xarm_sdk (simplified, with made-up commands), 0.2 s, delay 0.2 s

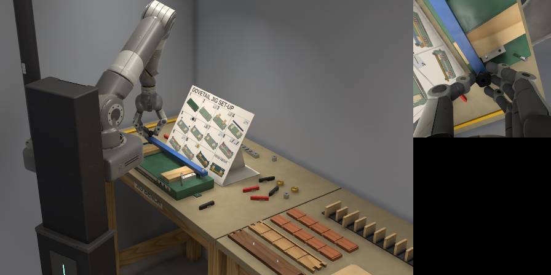R 582 212 99, 0 0 -100, -58 81 0, 30, tips 0 -25 175, 30 16 175, 0 28 178, -30 16 176. Base. Camera -1189 -1151 1053, 78 48 -40, 52 -85 0
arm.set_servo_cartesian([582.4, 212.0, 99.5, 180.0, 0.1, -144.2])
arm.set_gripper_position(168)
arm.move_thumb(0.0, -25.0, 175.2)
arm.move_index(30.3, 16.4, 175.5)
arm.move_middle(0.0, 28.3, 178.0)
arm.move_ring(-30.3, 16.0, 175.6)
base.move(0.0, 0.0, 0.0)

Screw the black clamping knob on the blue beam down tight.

arm.set_servo_cartesian([580.4, 213.6, 99.3, 179.9, 0.1, -193.6])
arm.set_gripper_position(85)
arm.move_thumb(0.0, -19.1, 173.2)
arm.move_index(30.3, 21.3, 177.0)
arm.move_middle(0.0, 20.3, 176.0)
arm.move_ring(-30.3, 20.9, 176.9)
base.move(-0.1, 0.0, 0.0)
